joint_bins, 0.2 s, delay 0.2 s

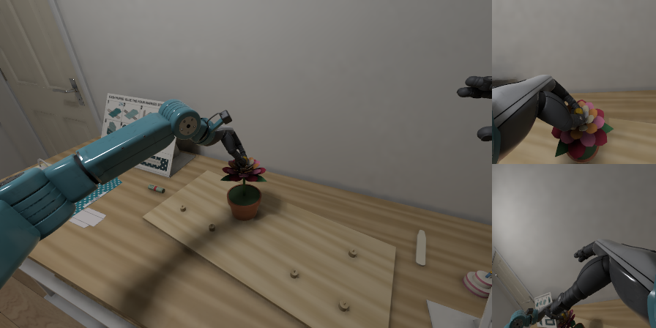R joints 39 43 7 126 75 -50 76, 502 -211 457, 26 97 -3, 94 -24 23, 96, tips 15 -12 123, 21 106 124, 4 106 125. L joints 84 35 -63 77 65 -56 60, 688 147 224, 9 -57 -82, -99 -17 1, 6, tips 15 -31 124, 16 -59 126, 7 -45 63. Torso joints 274. Base. Camera 168 20 549, 82 19 -54, 22 -97 0

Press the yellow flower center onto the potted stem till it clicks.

128 128 128 128 128 128 128 255 128 128 128 128 128 128 128 128 128 128 128 128 128 128 128 128 0 128 128 128 128 128 128 128 128 128 128 128 128 128
